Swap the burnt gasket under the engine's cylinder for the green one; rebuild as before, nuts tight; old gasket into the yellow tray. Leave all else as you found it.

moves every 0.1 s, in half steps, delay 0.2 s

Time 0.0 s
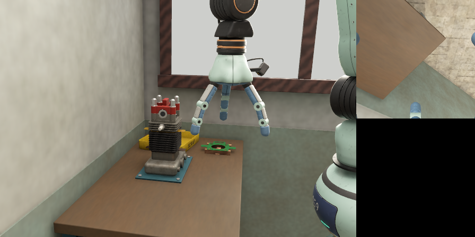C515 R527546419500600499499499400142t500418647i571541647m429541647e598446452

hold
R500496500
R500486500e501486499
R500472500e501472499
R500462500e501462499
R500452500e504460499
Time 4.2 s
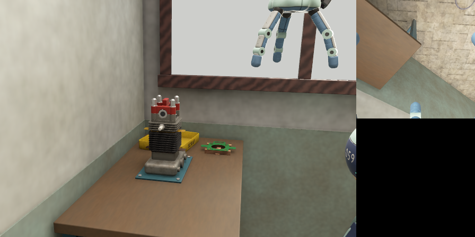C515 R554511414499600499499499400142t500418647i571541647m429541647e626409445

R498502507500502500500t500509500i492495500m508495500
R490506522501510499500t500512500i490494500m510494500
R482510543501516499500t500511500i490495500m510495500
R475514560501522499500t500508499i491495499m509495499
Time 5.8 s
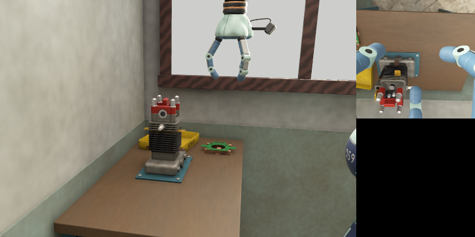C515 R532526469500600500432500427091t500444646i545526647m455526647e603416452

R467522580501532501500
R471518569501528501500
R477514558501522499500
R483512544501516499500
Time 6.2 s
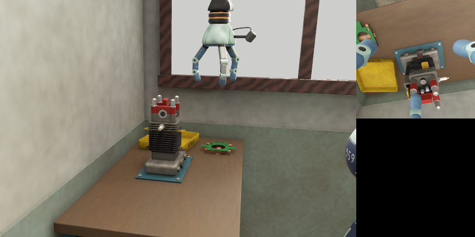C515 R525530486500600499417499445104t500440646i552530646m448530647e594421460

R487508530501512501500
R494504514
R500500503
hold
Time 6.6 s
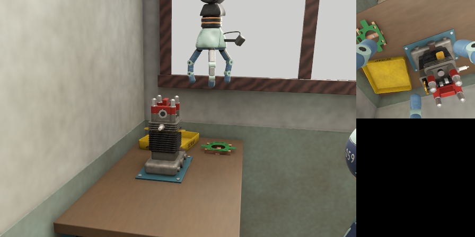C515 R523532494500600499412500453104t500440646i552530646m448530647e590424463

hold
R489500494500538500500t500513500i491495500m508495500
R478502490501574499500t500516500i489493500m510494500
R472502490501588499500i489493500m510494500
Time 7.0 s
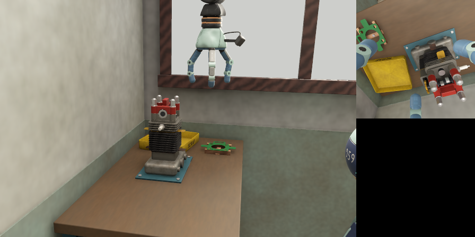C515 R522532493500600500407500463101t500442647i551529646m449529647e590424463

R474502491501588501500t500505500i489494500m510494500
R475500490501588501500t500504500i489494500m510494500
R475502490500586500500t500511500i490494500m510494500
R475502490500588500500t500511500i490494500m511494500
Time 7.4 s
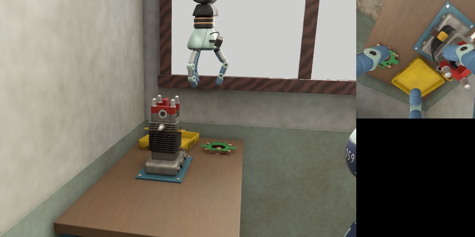C515 R516532491500600500404500528072t500455647i537521646m462522647e586427463

R472502490501588501500t500512500i490494500m511494500
R474502489501586501500t500512500i490494500m511494500
R475500490501588501500t500512500i490494500m511494500
R475500490501590501500t500504500i499499500m502499499
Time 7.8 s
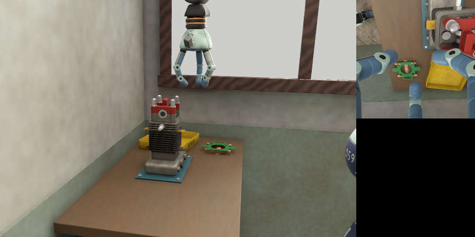C515 R510533488500600500442500581044t500469647i525514646m474515647e583429463

R474504491501588501500t500509497i488493496m513493495
R474504491501586501500t500504500i497498500m504498500
R475504490500586500500t500511496i487493494m514492494
R475504490500588500500t500520490i477487485m523486485
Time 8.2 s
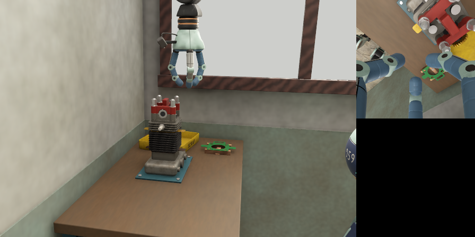C515 R505533486500600500505500600022t500480645i516509645m484509645e579432463

R475504490501590501500t500503499i496498499m504498499
R475506490501590501500t500505498i492496497m507496497
R476508492501588501500t500490506i511507507m488508507
R481514493501582501500
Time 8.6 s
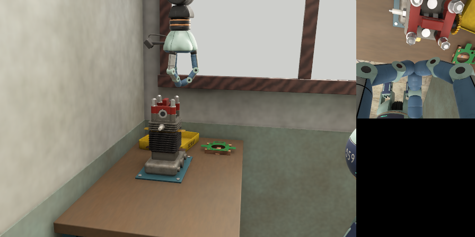C515 R499534484500600500566500575003t500488642i507504641m493504641e575436462

R486516494501572501500
R492510497500542500500i505503502
R497504500500514500500
Rt500499500
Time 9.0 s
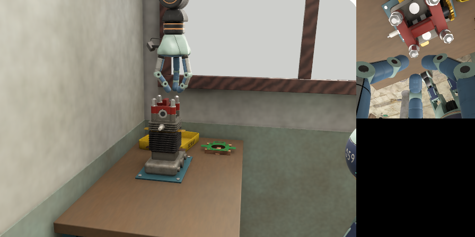C515 R496537483500600500594500534023t500481647i517509646m483510646e572439462

hold
R500502500t500501500
R499518501t500505498i495497498m505497498
R496536501t500502500i498500500m502499500
R496538501t500505498i493496497m507496497
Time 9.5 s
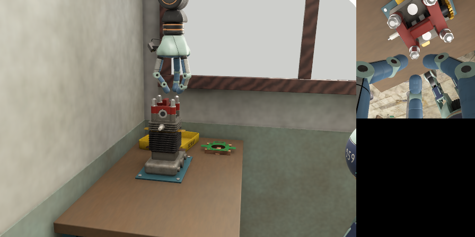C515 R496537483500600500595500532023t500481647i517509646m483510646e572439462

R497532500t500499501i501501501m499501501
R500516500m499501501
hold
R500500500
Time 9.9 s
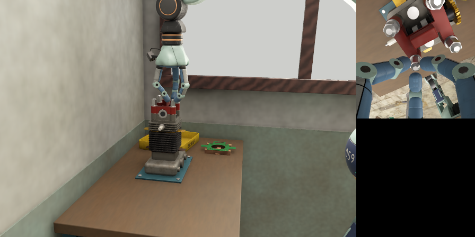C515 R495545483500600500595500533015t500484646i513508645m486508645e569442463

hold
Rt500505500i496498500m504498500
hold
Rt500505500m504497500
Rt500503500i496497500m504497500
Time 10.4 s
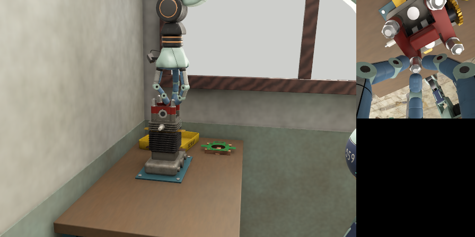C515 R495545483500600500595500533016t500485647i514508647m486508647e569442463

Rt500500499i498499500m504497500
Rt500505498i495497498m505497498
Rt500511494i488493492m512493492
Rt500518491i480489486m519489486
R500500500500498500500t500518490i479488485m520488485
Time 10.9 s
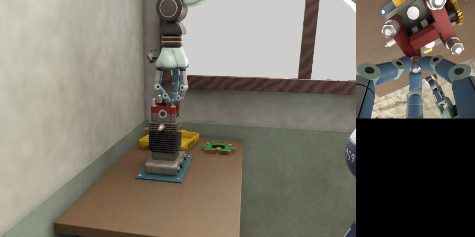C515 R495545483500600500595500533009t500487647i511506647m490506647e569442463

R500498500500486500500i480488486
R500498500500466500500
R500498500500432500500
R500498500499402499500
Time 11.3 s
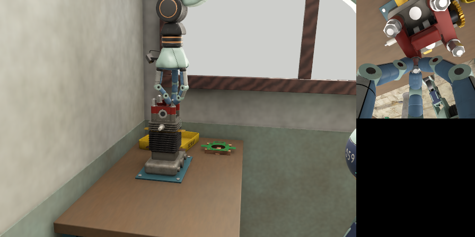C515 R495545483500600500590500544008t500488646i510506646m490506646e569442463

R500498500499388499500
R500498500497388500500
R500498500497386500500
R500498500500384500500
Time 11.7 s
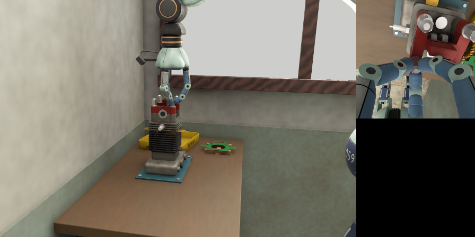C515 R495545483500600500531500595008t500488646i510506646m490506646e569442463

R500498500500386500500
R500498500499386499500
R500498500499384499500
R500498500499386499500
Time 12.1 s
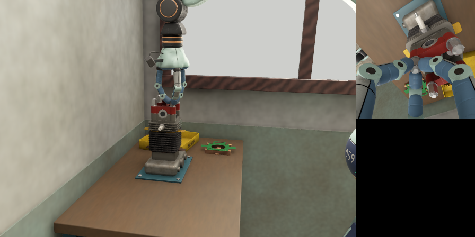C515 R495545483500600500447500585008t500488646i510506646m490506646e569442463

R500498500499386499500
R500498500497384500500
R500498500497384500500
R500498500500386500500
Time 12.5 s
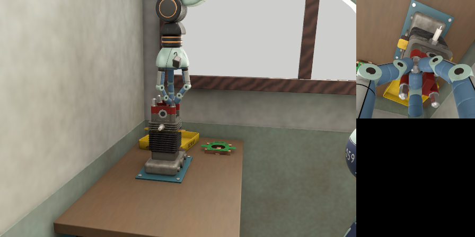C515 R495545483500600500401500513008t500488646i510506646m490506646e569442463

R501498499500384500500
R501498499499386499500
R500500500499386499500
R500498500500386500500
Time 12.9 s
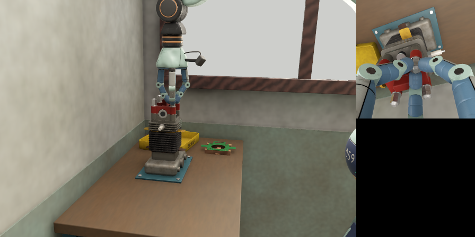C515 R495545483500600500427500432008t500488646i510506646m490506646e569442463

R501498499500386500500
R501498499499386499500
R500498500499384499500t500516491i481487487m520489486
R500498500499386499500
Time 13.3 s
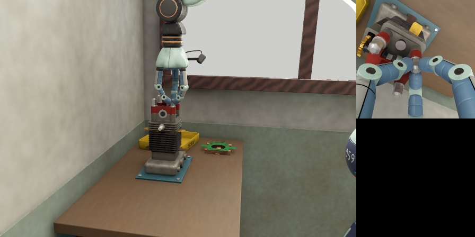C515 R495545483500600500505500400008t500488646i510506646m490506646e569442463

R500498500500384500500
R500500500499394501500
R500500500499434499500
R500498500500476500500
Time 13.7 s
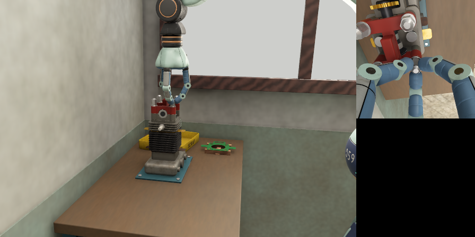C515 R495545483500600500578500437008t500488646i511506646m490506646e569442463

hold
R500500500500500500500
hold
Rt500512493i485490490m515491490
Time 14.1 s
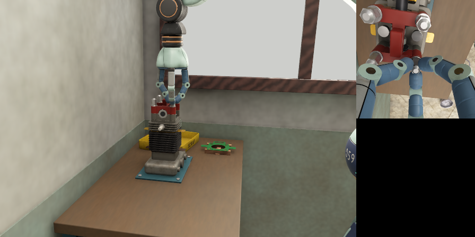C515 R495545483500600500584500446008t500488646i511506646m490506646e569442463

Rt500504498i495496497m505497497
Rt500499500i501500500m499500500
Rt500497500i503502500m497502500
Rt500496500i503502500m497502500
hold
Rm498501500
Rt500499500
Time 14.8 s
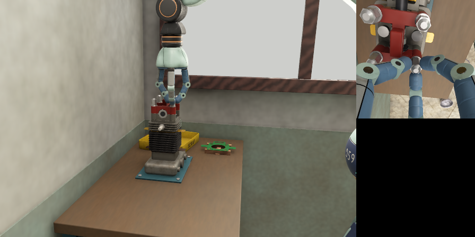C515 R495545483500600500584500446015t500484646i514508646m487508646e569442463

R501498501500502500500t500498500
R501496501500514500500
R500496500500532500500
R500492500500566500500
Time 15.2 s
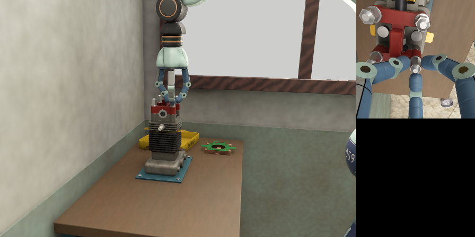C515 R495545483500600500582500442018t500483646i515508646m486509646e569442463

R500488500501596501500
R500492500501610501500i501500500m499500500
R500498500500612500500
R500500500500612500500
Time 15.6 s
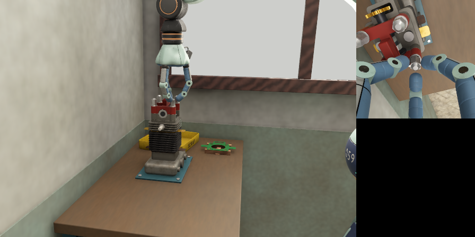C515 R495543483500600500530500405018t500482646i515508646m486509646e570441463

R500500500501612499500
R500500500501612499500i500501500
R500500500501612501500
R500500500501612501500
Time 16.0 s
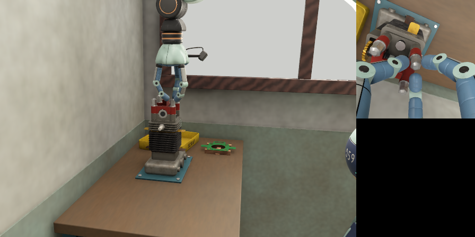C515 R495543483500600500448500415019t500482646i515508646m485509646e570441463

R500500500500614500500
R500500500500612500500
R500500500501610501500
R500500500501610501500
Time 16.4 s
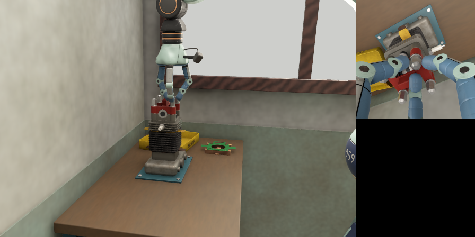C515 R495543483500600500401500483020t500482646i515509647m485509646e570441463

R500500500500610500500
R500500500500610500500
R500500500501614501500
R500500500503610500500
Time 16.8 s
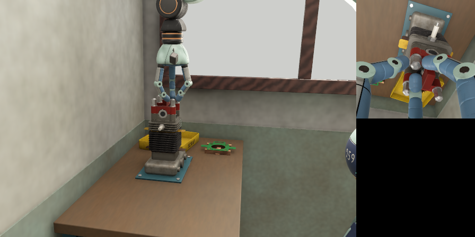C515 R495543483500600500422500563020t500482646i515509647m485509646e570441463

R500500500500610500500
R500500500500612500500
R500500500501612501500
R500502500501612501500
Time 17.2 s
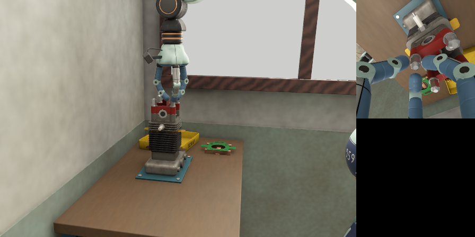C515 R495543483500600500495500600020t500482646i515509647m485509646e570441463

R500506500501612501500
R500510500500610500500
R500510500500606500500
R500506500501566499500
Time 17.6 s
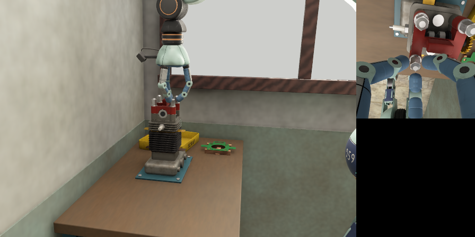C515 R495544483500600500572500570020t500482646i515509647m485509646e570442463

R500502500501522499500
hold
hold
Rt500504500i496497500m504498500
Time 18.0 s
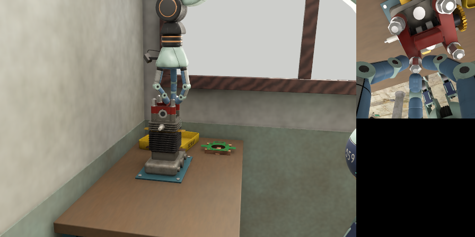C515 R495545483501600500589500546020t500482646i515509647m485509646e569442463

hold
Rt500504500i496497500
Rt500504500i496497500m504498500
Rt500504500i499500500m504498500
Rt500502499i495498498m504498498
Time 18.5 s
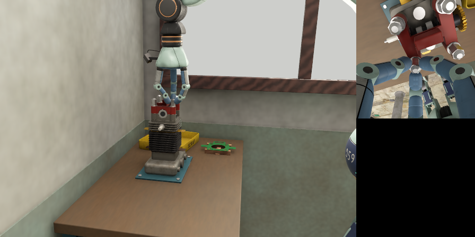C515 R495545483500600500589500546011t500486647i512507647m488507647e569442463

Rt500507496i489494493m510494494
R500502500t500511493i484490489m515491489
R500500500500498500500t500512493i484490489m515491490
R500500500500486500500t500511494i485491490
R500500500499468501500m514492491
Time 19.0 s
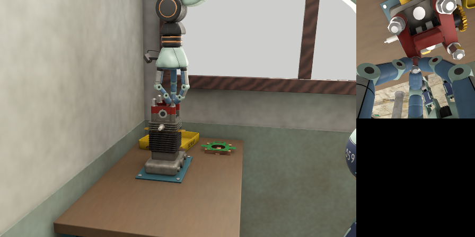C515 R495545483501600500589499546008t500487646i510506646m490506646e569442463

R500498500499436501500
R500498500500404500500
R499500499500390500500
R499500499499388499500
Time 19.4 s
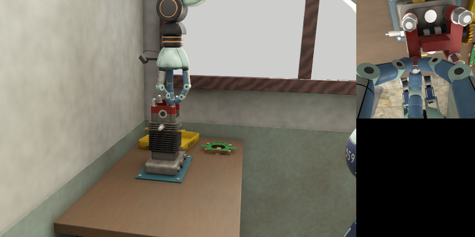C515 R495545483500600500558500581008t500487646i510506646m490506646e569442463

R500498500499390499500
R500498500499388499500
R501500499497390500500
R501500499497388500500
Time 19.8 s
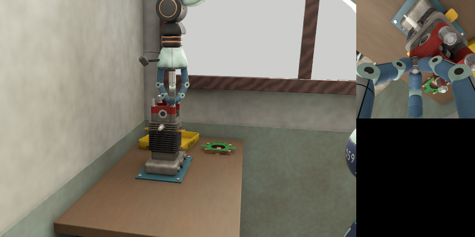C515 R495545483500600500477500597008t500488646i510506646m490506646e569442463

R500498500500390500500
R501498499500388500500
R501500499499388499500
R500500500499386499500
